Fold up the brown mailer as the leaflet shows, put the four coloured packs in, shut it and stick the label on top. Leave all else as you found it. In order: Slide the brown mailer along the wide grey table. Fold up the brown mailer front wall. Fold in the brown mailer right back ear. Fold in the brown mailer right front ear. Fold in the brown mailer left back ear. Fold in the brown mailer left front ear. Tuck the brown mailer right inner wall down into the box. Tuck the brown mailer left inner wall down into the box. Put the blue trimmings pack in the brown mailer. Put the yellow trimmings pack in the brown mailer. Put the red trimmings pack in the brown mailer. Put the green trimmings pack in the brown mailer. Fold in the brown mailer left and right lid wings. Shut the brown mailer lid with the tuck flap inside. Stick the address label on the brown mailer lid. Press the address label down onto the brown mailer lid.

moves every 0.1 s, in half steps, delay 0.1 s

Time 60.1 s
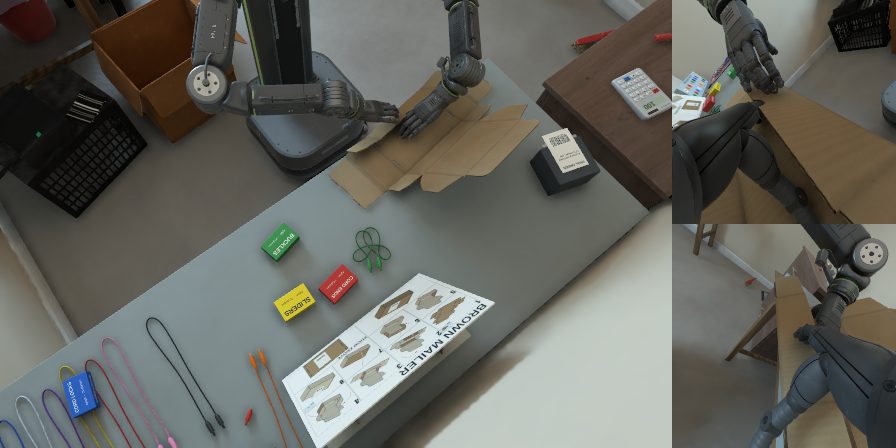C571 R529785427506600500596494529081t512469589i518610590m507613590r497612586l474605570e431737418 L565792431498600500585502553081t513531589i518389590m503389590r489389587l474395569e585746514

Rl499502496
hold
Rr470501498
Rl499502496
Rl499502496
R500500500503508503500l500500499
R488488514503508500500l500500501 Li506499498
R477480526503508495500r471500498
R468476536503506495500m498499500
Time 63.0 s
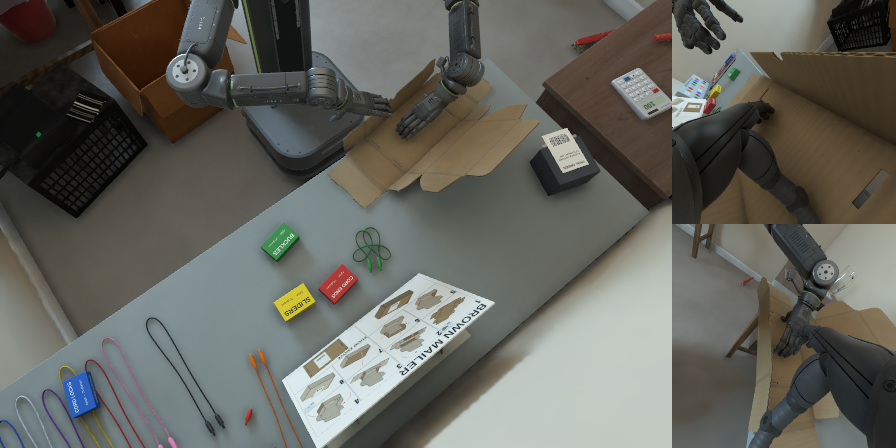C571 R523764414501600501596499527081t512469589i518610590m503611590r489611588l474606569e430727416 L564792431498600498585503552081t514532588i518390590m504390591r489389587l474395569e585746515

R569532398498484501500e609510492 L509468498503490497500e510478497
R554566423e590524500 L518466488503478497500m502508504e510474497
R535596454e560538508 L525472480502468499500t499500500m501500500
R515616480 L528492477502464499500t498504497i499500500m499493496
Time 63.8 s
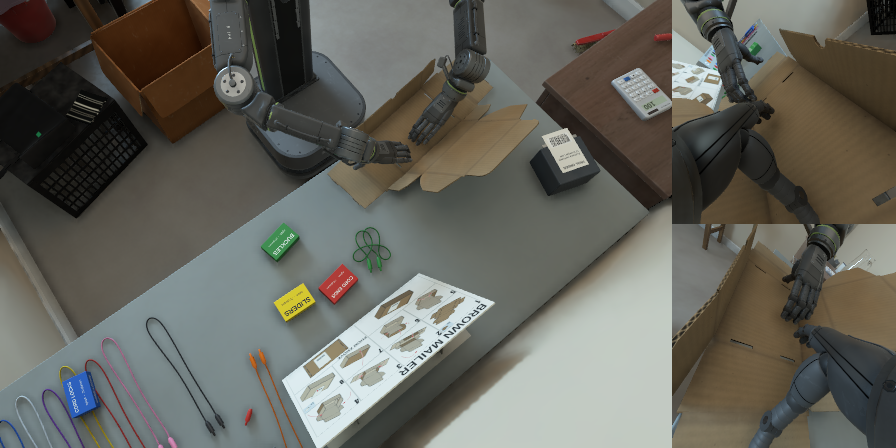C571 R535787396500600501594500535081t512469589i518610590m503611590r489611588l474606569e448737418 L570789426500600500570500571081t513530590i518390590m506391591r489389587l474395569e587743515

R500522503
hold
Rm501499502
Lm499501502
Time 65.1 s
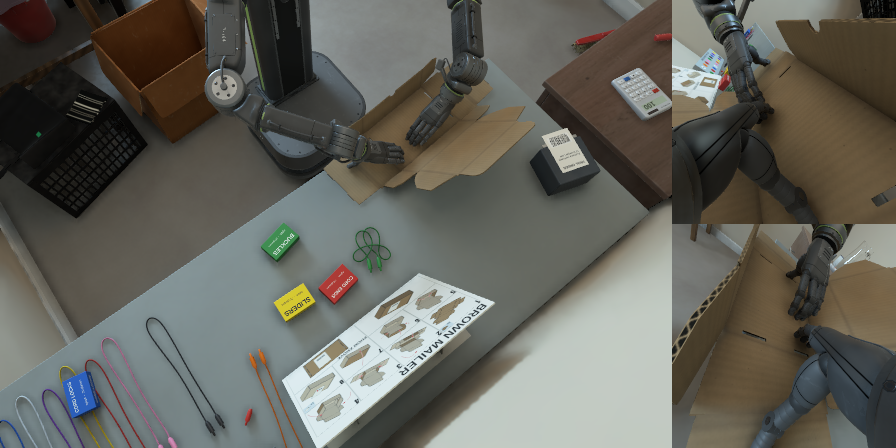C571 R531792401501600500596499528081t512469588i518610589m503614590r489611588l474606569e441740418 L569792427499600499574501567081t512531589i517389590m501388590r489389587l474395569e586745515

R479506528500510503500t503500501m502493504e472492500 L487506513502512499500m504505503
R477506526500510503500m503492504 L487506513503512497500
R480506523 L490506510t501500501
R487506516501504502500m502492504 L493506508m504506503
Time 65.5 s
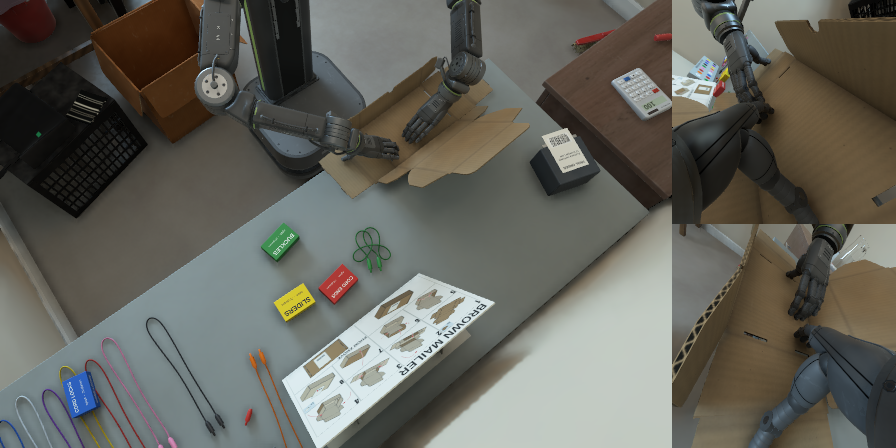C571 R528792405501600499598499521081t513469589i518610589m504613590r489611588l474606569e434738418 L567792429500600499578501563081t513532588i517389590m503387590r489389587l474395569e586745516

Rm502492504 L497506505502504499500
Rm501492504 Lm503507504
Lt500499501
Rm501491504 Lt499499501i500501500
R496498501t500503503i500497503m500492505r500497503l501498503
R488462494t500505505i500495505r500495504l501496505 L498506504m503507504
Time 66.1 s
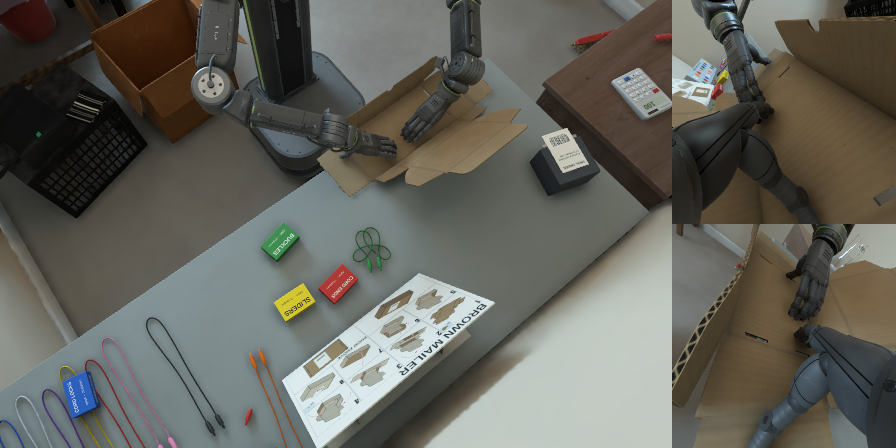C571 R527792406501600500598499521081t513469589i518610590m504611590r489611588l474606569e433738418 L567792429500600499579501562081t513531589i518390590m504388590r489389587l474395569e586745516

R480424485500502503500t500507507i500493506m499492507r500493506l502494507 Lm502508504
R480410475501512502500t500510508i500489508m499490508r500489508l502491509 Lt499499500m502508505
R482424468501524502500t500508506i500491506m499489508r500488508l501489509 Lm502508505
R488450466501534502500t500506504i500492505m500490507r500489507l500493506 Lm502508505
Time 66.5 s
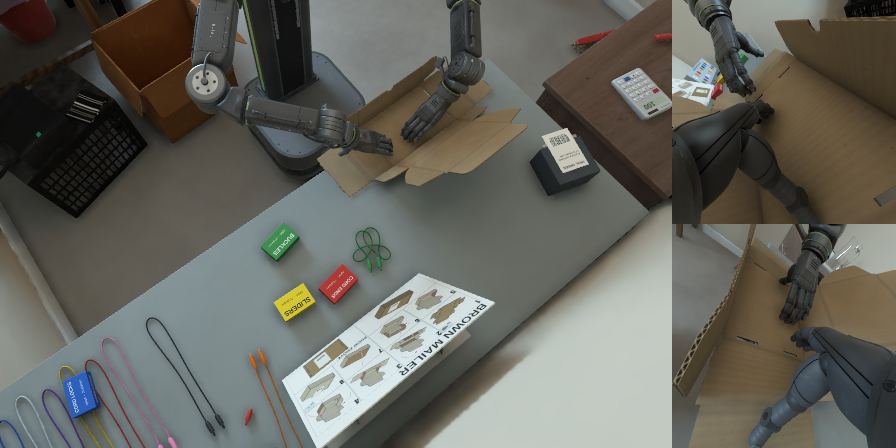C571 R524781403500600500599500517081t513477597i518601598m503601599r490601596l476597578e430733417 L566792429500600499579501562081t513531589i518390590m504388590r489389587l474395569e586745516

R492466465500542500500t500505502i500493504m500495503r500495503l500495504
R495476465500546500500t500505503i500494504m500495503r500495503l500495504 Lm502508505
R495480465498548501500t500507503i500494503m500494502r500495502e493482498
R496484463498548501500t500507503i500494502r500495502l500495503e497482497 Lm502509505
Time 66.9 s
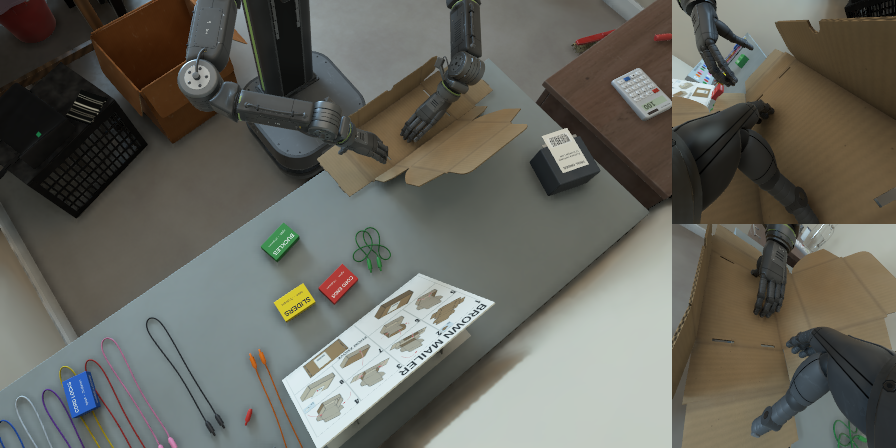C571 R523776397500600500600500493081t513484601i518592603m503592604r490592601l476590585e428730417 L566792429499600499579502562081t513531588i518390590m503389590r489389587l474395569e586745516

R497484461498548501500t500508503i500495502m500495500r500495501l500496502
R499484460499548498500t500507502i500496501m500495500r500495500 Lt499499502
R501484460499548498500t500510501i500492501m500495500r500493500l500498501
R501486460500548500500t500508500i500494500m500495500r500496500l501496502
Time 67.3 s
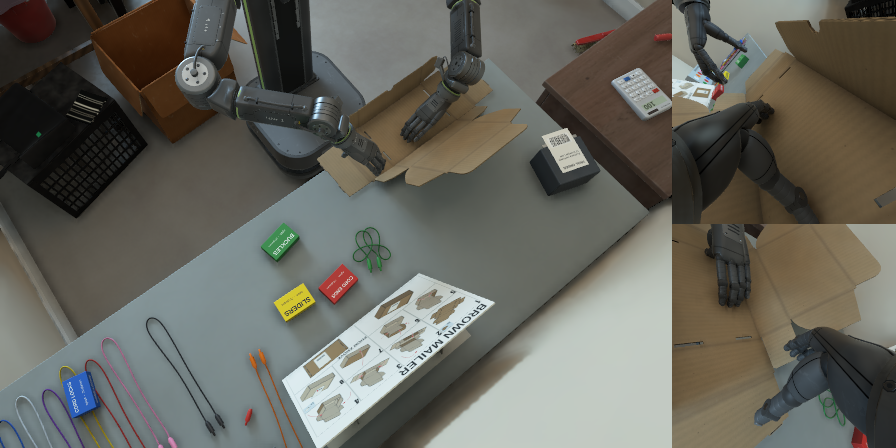C571 R522773391500600500595500469081t513492604i518587605m503586605r490586602l476585587e428728417 L566792429499600498579502562081t513531588i518390590m503389591r489389587l474395569e586746516

R507490461500548500500i500495500m500495500r500496500
R525506454500546500500t499504500i500495500m500495500r500496500
R546526455497544500500i500499500m500499500r500495500l500498501
R565554476498542501500t500508500i500496500m500499500l500497502
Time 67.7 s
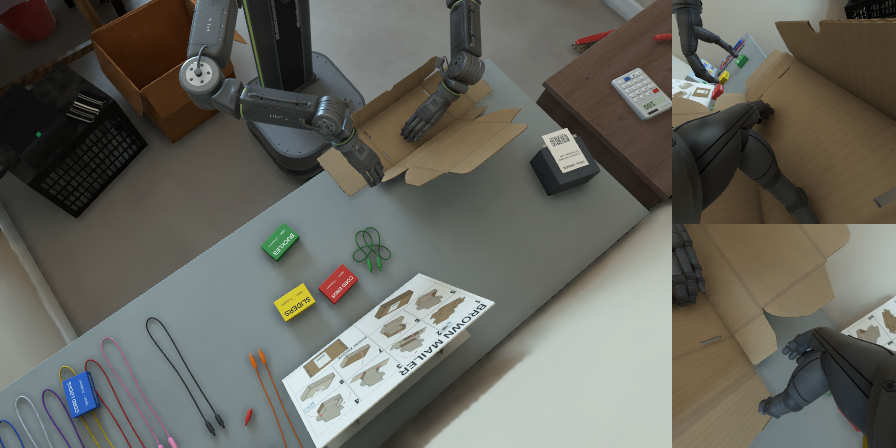C571 R524772383500600501583500444067t513500604i517579605m503580605r490580602l477581589e432728416 L566792429500600499579501562081t512531589i518390590m503389591r489389587l474395569e586745516

R570568508498538501500t500501500i500499500m500498500
R536548545498530501500m500497500 Lt500499500
R492518570497522500500e491508502
R459494587499514498500
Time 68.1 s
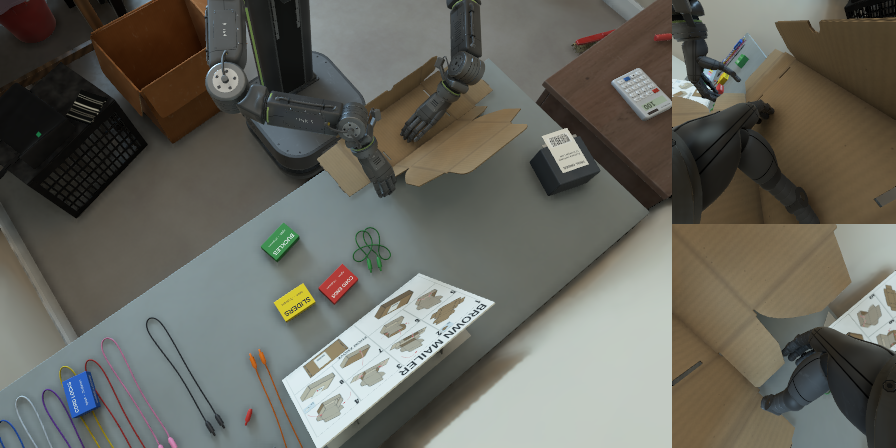C571 R534781384499600500567501425061t512503604i517577605m503577605r490577602l477577591e443733416 L566792429499600499579501562081t513531589i518390590m504389591r489389587l474395569e586745516

R450490594500510500500 Lt499499500m501509504
R465500597
R488508597i501498500
R520518589i501497500 Lt500499501
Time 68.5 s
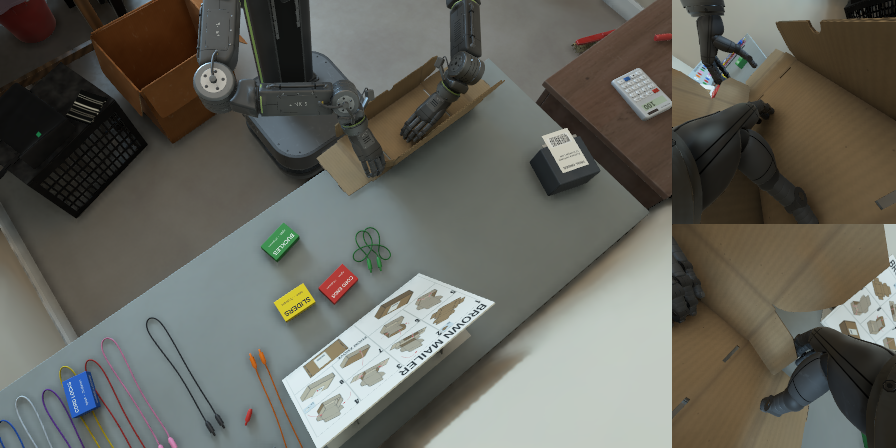C571 R527780397500600499562499422062t512503604i517578605m503576605r490577602l477577591e436732417 L566792429499600498579502562081t512531588i518390590m504390591r489389587l474395569e586745516

R546524576e553508499 Lt501500501
R565528558i501498501e573500498
R574524538500500500500e582496500 Lm500508505
R576518521 Lt500499501
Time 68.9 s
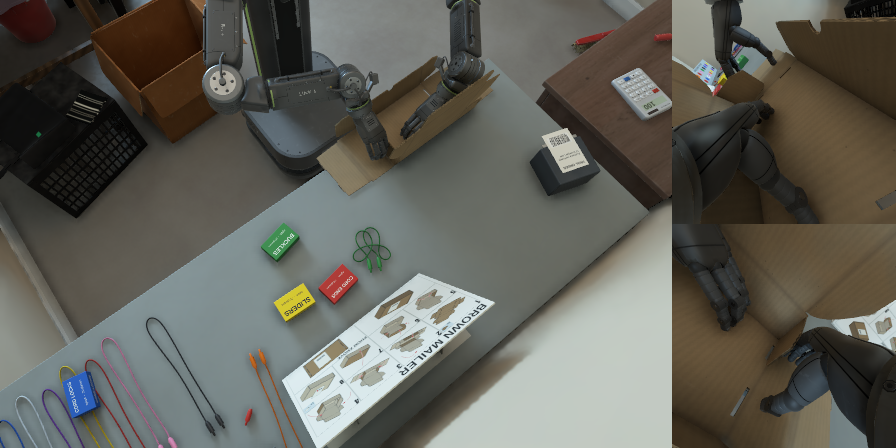C571 R534784411500600500562500421061t512503604i518575605m503576605r490577602l477577591e446734417 L566792429499600498579502562081t513531589i518390590m504390591r489389587l474395569e586745516

R573510508i501500500
R552506501i500501500
Ri500502500
Ri500503500 Lm499508505
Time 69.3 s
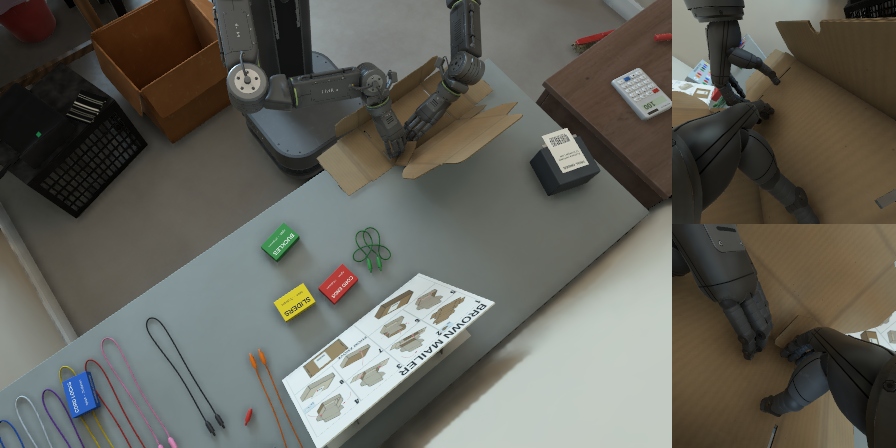C571 R544786412500600500562500421060t512503604i518574606m503576605r490577602l477577591e455735418 L566792429499600498579502561081t513531589i518390590m504389591r489389587l474395569e586745516

Ri500503499
hold
Ri501503499
hold
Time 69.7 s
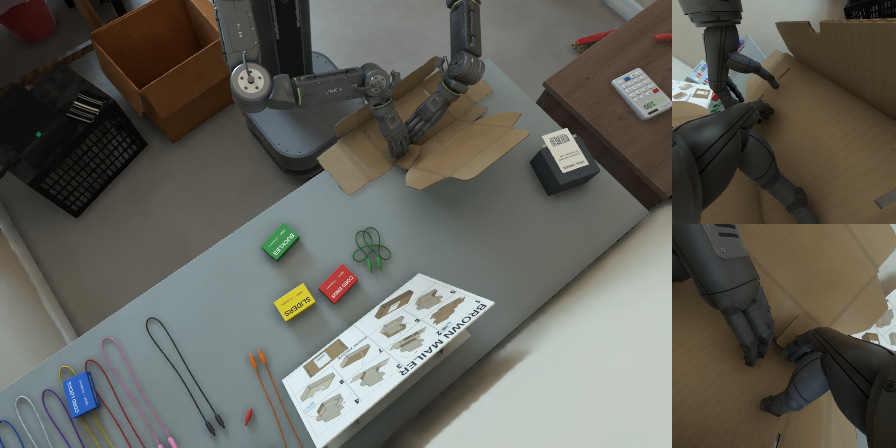C571 R545786412500600500562500421061t512503604i517575605m503576605r490577602l477577591e456735418 L566792429499600498579502561081t513531589i518390590m504389591r489389587l474395569e586745516

Ri501504500 Lm499508504
hold
Lm499507504
hold
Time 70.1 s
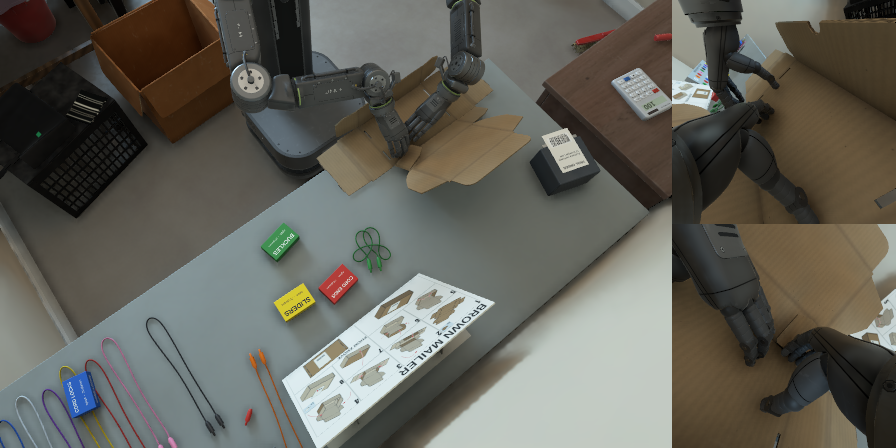C571 R545786412500600500562500421062t512503604i518576605m503576605r490577602l477577591e456735418 L566792429499600498579502561081t513531589i518390590m504390591r489389587l474395569e586745516

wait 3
Lt500500501
R496500501i500503499
R480498504 Lm499507503
R460496504e465486492 Lt499499500
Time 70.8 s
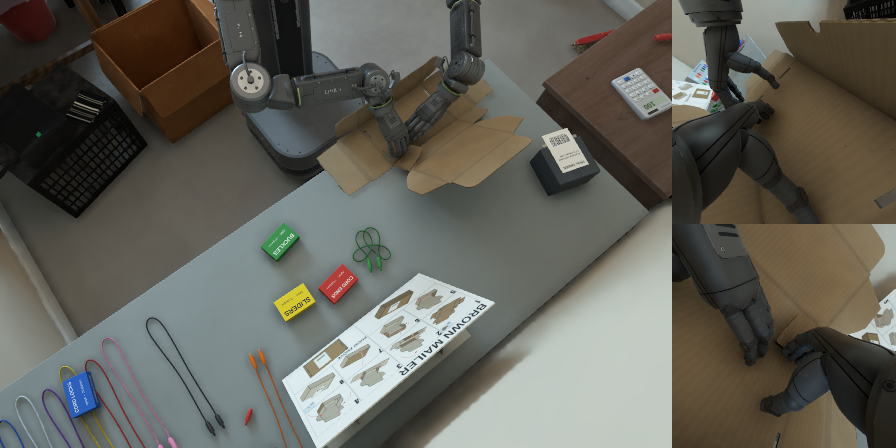C571 R545786412500600500562500421062t512503604i518577605m503576605r490577602l477577591e455735418 L566792429499600498579502561081t513531589i518390590m504390591r489389587l474395569e586745516

R445496498e452472488
R441494491i499500500
R442492480i499499501
R445488473i500498501 Lt500500501
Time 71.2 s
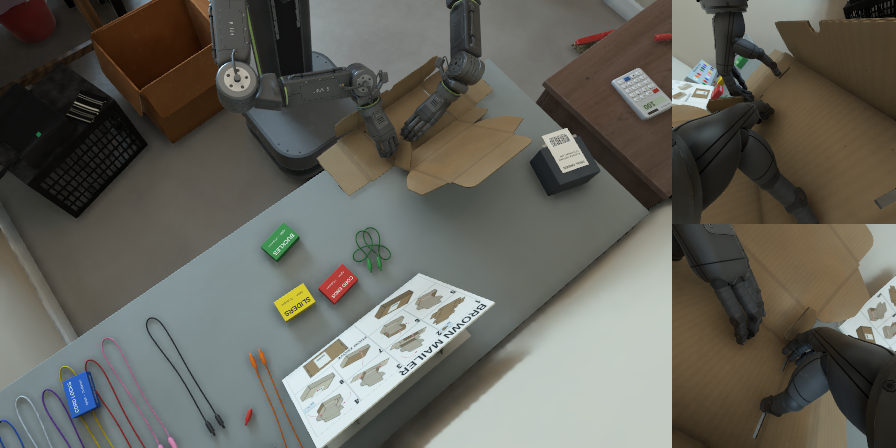C571 R535785411500600500562500421063t512503604i517579605m503576605r490577602l477577591e446731416 L566792429499600499579501561081t512531589i518390590m503390590r489389587l474395569e586746516

R442470472
R439450475 Lm499507504
R435426480i500499500
R438416483e436456503 Lt498499500
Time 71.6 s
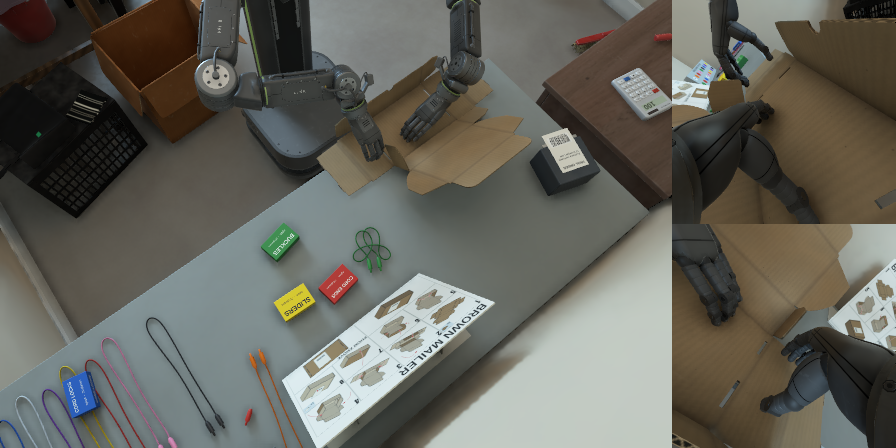C571 R526780407500600500562500421062t512503604i518577605m503576605r490577602l477577591e438729416 L566792429499600499579501561081t513532589i518390590m503390590r489389587l474395569e586745516

R457434491e456462502
R476464496 Lt499499500m499506505
R493488501 Lt500499500
hold
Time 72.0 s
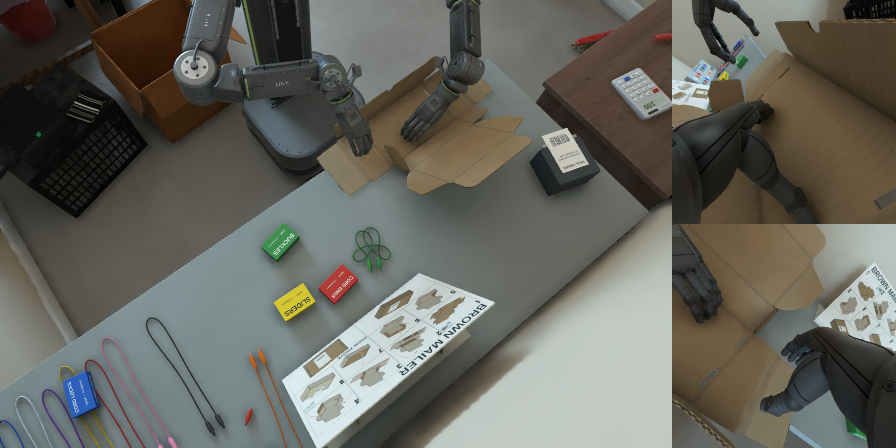C571 R519770405500600500562500421062t512503604i518577605m503576605r490577602l477577591e429722416 L566792429499600498579502561081t512531589i518390590m503389591r489389587l474395569e586746516

Lt501500500
hold
R492498506500492500500t500503500i500499500m500499500r500498500l499500500 Lt501500501
R476496514500476500500t500508500i500497500m500498500
R459494523500462500500t500501500i500501500m500499500r500497500l500499500
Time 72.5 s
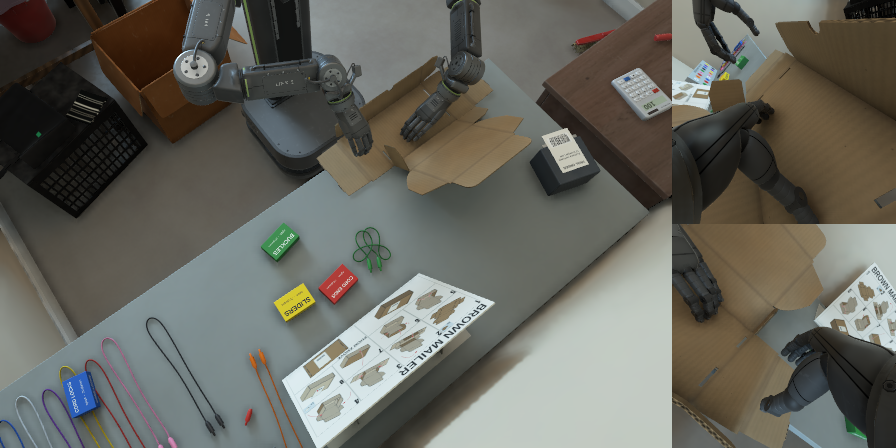C571 R519770405500600500564500423060t512504604i518576605m503576605r490576602l477576591e427722416 L566792429499600498579502561081t513531589i518390590m504389591r489389587l474395569e586746516

R450494527500454500500t500506500i500497500m500498500 Lm499506503
R449494529500452500500t500499500i500498500m500498500l500499500
R450494530500452500500t500504500i500499500m500499500r500498500 Lm499506503
R450494530500452500500t501509500i500496500m500497500r500497500l499500499
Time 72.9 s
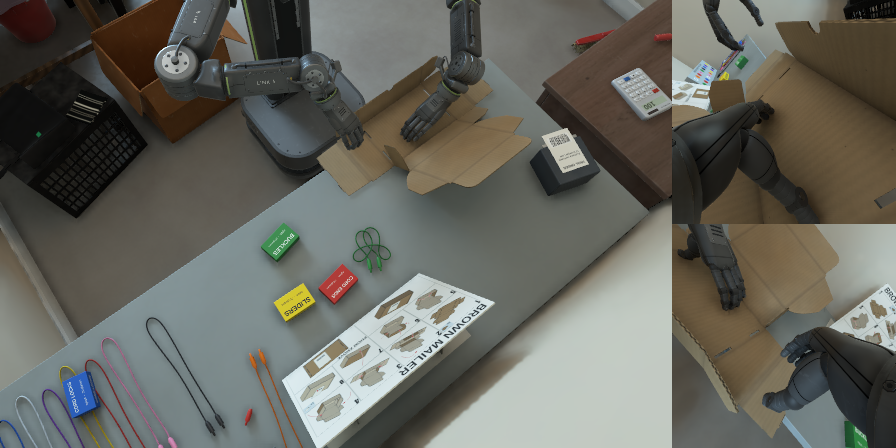C571 R510769409500600499581500442053t512508604i518574605m503574605r490574602l478572593e414721420 L566792429499600498579502561081t513531589i518390590m503390591r489389587l474395569e586746516

R448494531501452502500t501500500i500501500m500499500
R444500542503456500500t500504500i500497500m500498500r500497500l499500499
R438510560503464500500t500497500m500498500l499504499
R451532573500478500500t500501500i500499500m500499500r500497500l500501499
